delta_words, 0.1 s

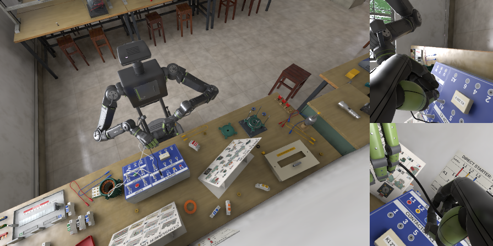R -222 998 423, 47 82 -34, 65 -58 -49, 0, tips 17 41 107, 20 50 108, 7 44 70, -10 40 62, -21 39 56. L -152 1002 526, -13 77 -63, 98 1 -19, 0, tips 16 -45 123, 22 -61 125, 4 -49 124, -12 -50 122, -28 -52 109. Base. Camera 2018, -4 86 51, 100 4 0

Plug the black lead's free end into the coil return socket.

Rt502509495i501491494m500500497r500500497l500501499 L right 0t501488495i499509497m500504498r500500500l500500500 B500500500
